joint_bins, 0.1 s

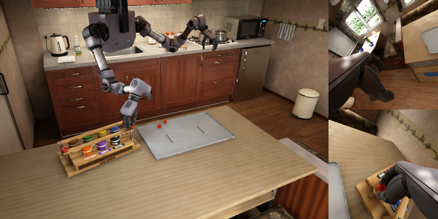R joints 25 7 80 -30 -98 75, 531 -431 967, 0 0 -100, 10 -100 0, 18, tips 16 30 124, 22 63 125, 5 64 125, -12 43 56, -28 40 51. L joints 34 44 109 45 -101 14, 540 459 1215, 0 1 -100, -100 -1 0, 66, tips 15 -6 125, 24 -88 125, 5 -87 126, -11 -40 66, -27 -38 59. Torso joints 789. Base. Camera 1322 -1231 1673, -51 72 -48, 81 58 1

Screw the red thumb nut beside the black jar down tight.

131 127 123 126 125 135 50 128 127 128 128 128 128 128 128 128 128 128 128 128 128 128 128 128 128 128 128 128 176 128 128 128 128 128 128 128 128 128 128 128 128 128 128 128 128 128 128 128
